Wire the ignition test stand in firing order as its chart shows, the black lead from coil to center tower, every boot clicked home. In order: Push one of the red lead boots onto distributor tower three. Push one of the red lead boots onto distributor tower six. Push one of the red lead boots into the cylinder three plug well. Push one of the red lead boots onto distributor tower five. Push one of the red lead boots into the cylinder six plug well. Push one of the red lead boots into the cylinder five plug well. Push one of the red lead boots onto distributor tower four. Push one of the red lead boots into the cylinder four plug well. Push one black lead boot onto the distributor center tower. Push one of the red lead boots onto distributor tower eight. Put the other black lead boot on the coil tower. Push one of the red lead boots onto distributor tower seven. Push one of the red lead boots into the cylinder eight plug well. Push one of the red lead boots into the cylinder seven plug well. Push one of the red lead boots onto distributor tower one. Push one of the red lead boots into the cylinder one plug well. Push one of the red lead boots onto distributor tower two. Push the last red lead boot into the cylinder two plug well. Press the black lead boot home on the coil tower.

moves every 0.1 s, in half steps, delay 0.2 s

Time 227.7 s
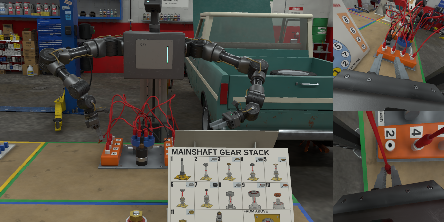C516 R416662684532594507523500403015e347559698 L558632652407532481480500598034e628571723

R501488502499502498500
R501474502499506494500
R501468502496518482500
R503470501494528468500
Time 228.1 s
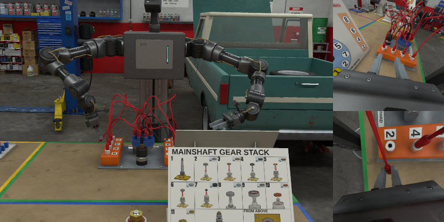C516 R416660684534594506521499402015e346558700 L558632652407532481480500598034e628571723

R503468501495538454500
R506462501494544445500
R509456499496544441500
R512454497499540442500
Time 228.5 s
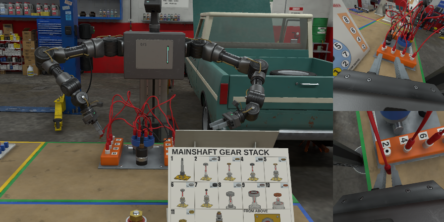C516 R417653684560579491494493400015e333560718 L558632652407532481480500598034e628571723

R516460495499530453500
R520468495499520465500
R531476490500510481500
R544484487500504493500e512510474
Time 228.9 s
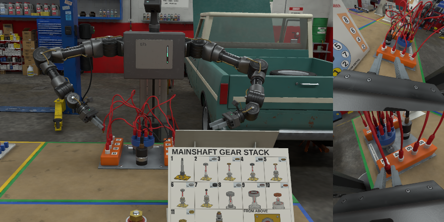C516 R421644684579555475470499405015e329562730 L558632652407532481480500598034e628571723

R545496486e516512464
R538504488e514514470
R522504493e510510482
hold
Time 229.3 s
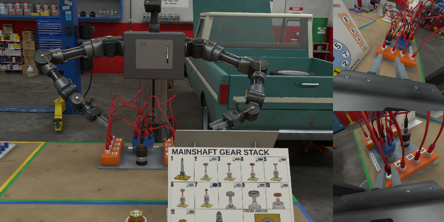C516 R429643681581553473469500405015e332564724 L558632652407532481480500598034e628571723

hold
hold
hold
hold
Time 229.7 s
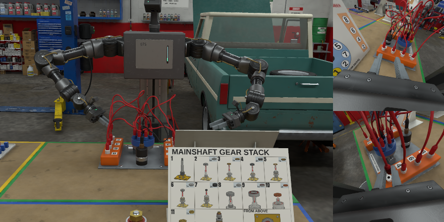C516 R430643681581553473469500405015e332565723 L558632652407532481480500598034e628571723

hold
R502514511499500498500
R503526520498500497500
R502526515
R500520504
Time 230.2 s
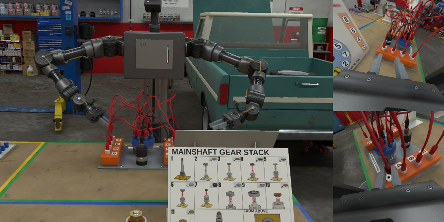C516 R431645682581552473469500405015e333567724 L558632652407532481480500598034e628571723

R500514500
R500510500
R500510500
R500512500
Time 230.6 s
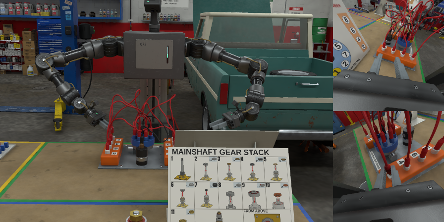C516 R431649683581551473469500405015e334569723 L558632652407532481480500598034e628571723

R500512500
R502512499
R500510500
hold
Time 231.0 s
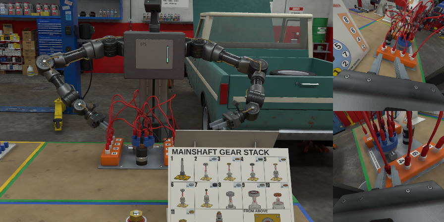C516 R431651683582551473469500405015e334570722 L558632652407532481480500598034e628571723

R500504500
hold
hold
R500508500
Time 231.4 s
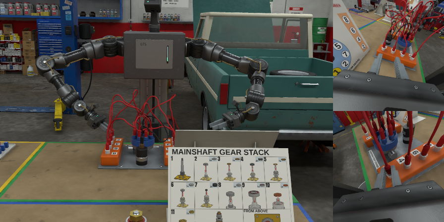C516 R431652683581551473469500405015e334571722 L558632652407532481480500598034e628571723

R502514499501500502500
R502520499502500503500
R502524499
hold
hold
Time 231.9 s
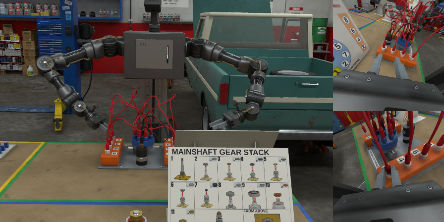C516 R431653683581551473469500405015e335572721 L558632652407532481480500598034e628571723

hold
R500506500501500502500
R500496500500500500500
hold
hold
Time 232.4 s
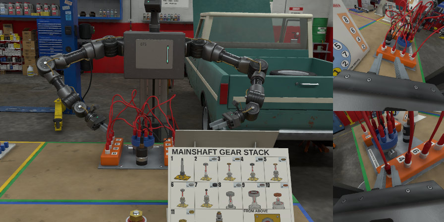C516 R431654683581552473469500405015e335572722 L558632652407532481480500598034e628571723

hold
hold
R500504500
R500510500
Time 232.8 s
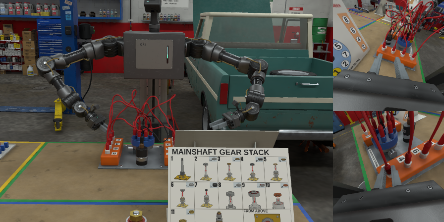C516 R431654683581552473469500405015e335572722 L558632652407532481480500598034e628571723

R500506500
R500502500500500500510
R500502500503500501508
hold
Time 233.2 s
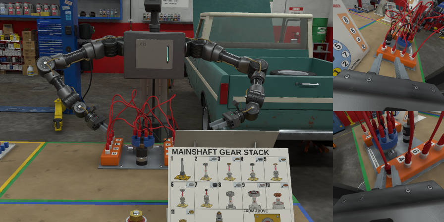C516 R431654683582551473469500405015e335572722 L558632652407532481480500598034e628571723

R500500500500500500500
R497498502
R485486507
R469474510
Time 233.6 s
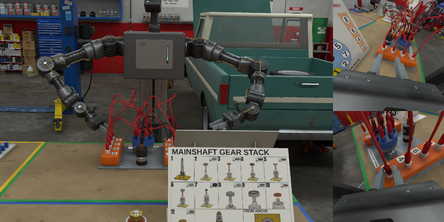C516 R431654683582551473469500405023e335572722 L558632652407532481480500598034e628571723

R451460512
R436450511499502498511
R430438501496504490500
R431430491494506483500
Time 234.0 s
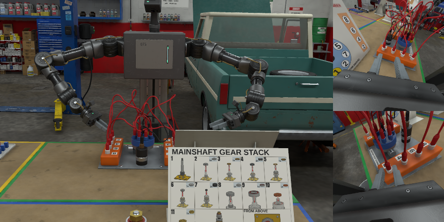C516 R421646685581551472468500405029e329564731 L558632652407532481480500598034e628571723

R435436486491506475500
R444452485490508473500
R459482488493506481500
R476506491
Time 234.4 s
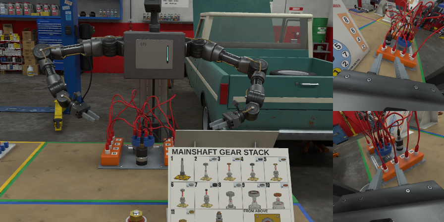C516 R408633683587536466463500407034e325557742 L558632652407532481480500598034e628571723

R491512496498500497500
hold
hold
hold
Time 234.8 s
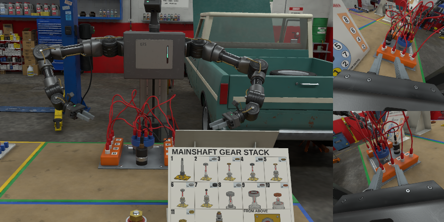C516 R404634682588532464463500407034e325558742 L558632652407532481480500598034e628571723

hold
L494500483500500500490
L487502464
L476504447500504500500
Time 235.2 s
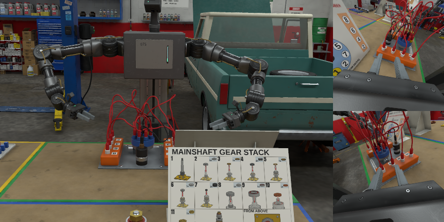C516 R404634682588532464462500407034e325558742 L557632651407532481480500598034e627571722

L465506437501508497500
L447512427500512496500
L431518420500514496500
L415522424501516497500
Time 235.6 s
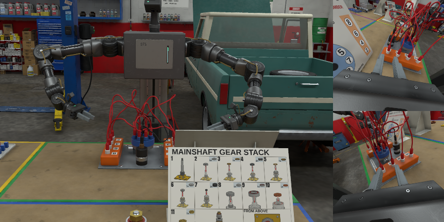C516 R405634682588532464462500407034e325558742 L550633638407533486485500599024e617573708

L405522434501514497500
L396522447501510497500
L389522461501508497500
L386518479499506498500
